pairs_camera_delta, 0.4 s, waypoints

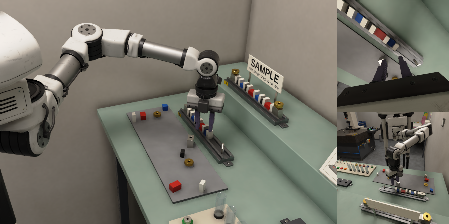R 118 47 1216, 0 85 52, 96 15 -25, 32. Base. Camera 751, 1 -85 -52

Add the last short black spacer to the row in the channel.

position x=-27 y=+11 z=-20 rotation rx=-0.3 ry=+38.2 rz=+23.2 | base forward=-1 left=+0 turn_left=+0.0
